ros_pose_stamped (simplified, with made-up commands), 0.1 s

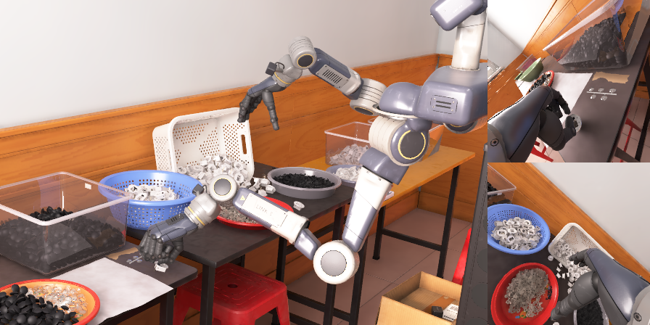R 577 25 279, 0 0 -100, 100 0 0, 96, tips 15 -12 123, 21 106 124, 4 106 125, -13 107 122, -28 104 102. L 517 492 19, 11 17 -98, -56 -80 -20, 0, tips 18 -37 106, 19 -57 108, 6 -44 74, -10 -40 66, -21 -39 59. Camera -501 1616 717, 55 -79 -28, -81 -59 7
right_pose: {position: {x: 0.5773, y: 0.0245, z: 0.2794}, orientation: {x: -0.707, y: -0.707, z: 0.001, w: 0.000}}
right_gripper: {position: 0.0960}
right_thumb: {thumb_x: 0.0149, thumb_y: -0.0120, thumb_z: 0.1231}
right_index: {index_x: 0.0211, index_y: 0.1056, index_z: 0.1242}
right_middle: {middle_x: 0.0039, middle_y: 0.1063, middle_z: 0.1253}
right_ring: {ring_x: -0.0126, ring_y: 0.1067, ring_z: 0.1216}
right_little: {little_x: -0.0282, little_y: 0.1044, little_z: 0.1022}
left_pose: {position: {x: 0.5174, y: 0.4916, z: 0.0190}, orientation: {x: -0.949, y: 0.297, z: -0.028, w: 0.097}}
left_gripper: {position: 0.0000}
left_thumb: {thumb_x: 0.0176, thumb_y: -0.0370, thumb_z: 0.1065}
left_index: {index_x: 0.0188, index_y: -0.0571, index_z: 0.1081}
left_middle: {middle_x: 0.0063, middle_y: -0.0436, middle_z: 0.0740}
left_ring: {ring_x: -0.0098, ring_y: -0.0400, ring_z: 0.0658}
left_little: {little_x: -0.0215, little_y: -0.0388, little_z: 0.0592}

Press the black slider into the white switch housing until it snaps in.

right_pose: {position: {x: 0.5774, y: 0.0244, z: 0.2794}, orientation: {x: -0.707, y: -0.707, z: 0.001, w: 0.000}}
left_pose: {position: {x: 0.5180, y: 0.4911, z: 0.0156}, orientation: {x: -0.949, y: 0.297, z: -0.028, w: 0.097}}
left_thumb: {thumb_x: 0.0176, thumb_y: -0.0376, thumb_z: 0.1057}
left_index: {index_x: 0.0188, index_y: -0.0573, index_z: 0.1082}
left_middle: {middle_x: 0.0061, middle_y: -0.0437, middle_z: 0.0735}
left_ring: {ring_x: -0.0098, ring_y: -0.0402, ring_z: 0.0657}
left_little: {little_x: -0.0215, little_y: -0.0389, little_z: 0.0594}
